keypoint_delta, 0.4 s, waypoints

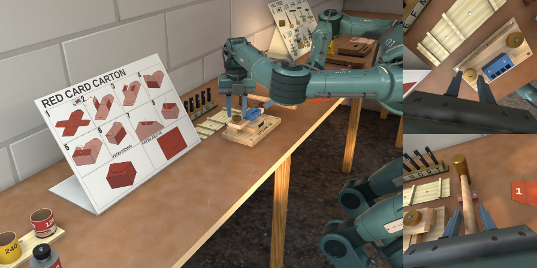R 227 579 1324, -59 68 43, 59 0 81, 40. L 91 530 1146, 0 100 0, 100 0 1, 34. Base. Camera 613, -2 47 88, 100 4 0

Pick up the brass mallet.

R500500500499499501499499500 L500500501480499542522499457 B500500500
